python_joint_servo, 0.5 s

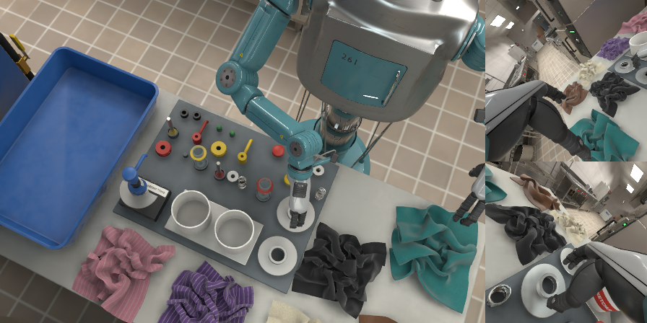R joints 50 17 -65 99 22 -79 49, 486 -13 983, 0 0 -100, 96 30 0, 70, tips 15 4 124, 24 90 125, 6 90 125. L joints 85 80 -54 134 79 -89 52, 380 318 1244, 0 0 -100, -100 0 0, 96, tips 15 12 123, 21 -106 124, 4 -106 125. Torso joints 423. Base. Camera 868 -6 2198, -34 -16 -93, -43 90 0
right.servo_j([0.875, 0.295, -1.127, 1.721, 0.382, -1.379, 0.863])
right.gripper.move(0.070)
right.move_thumb(0.015, 0.004, 0.124)
right.move_index(0.024, 0.090, 0.125)
right.move_middle(0.006, 0.090, 0.125)
left.servo_j([1.490, 1.402, -0.944, 2.342, 1.385, -1.550, 0.902])
left.gripper.move(0.096)
left.move_thumb(0.015, 0.012, 0.123)
left.move_index(0.021, -0.106, 0.124)
left.move_middle(0.004, -0.106, 0.125)
torso.move(0.423)
base.move(0.000, 0.000, 0.000)

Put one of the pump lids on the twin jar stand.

right.servo_j([0.815, 0.287, -1.156, 1.660, 0.319, -1.292, 0.875])
